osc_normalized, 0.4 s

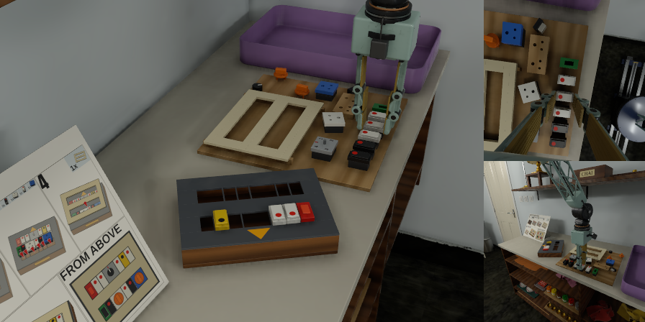R 849 -277 55, 0 0 -100, -100 -2 0, 45. Base. Camera 614 936 758, 35 -75 -56, -91 -41 -1

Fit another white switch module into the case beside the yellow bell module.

[0.014, 0.046, 0.164, 0.000, 0.000, 0.042, 0.59, 0.000, 0.000, 0.000]
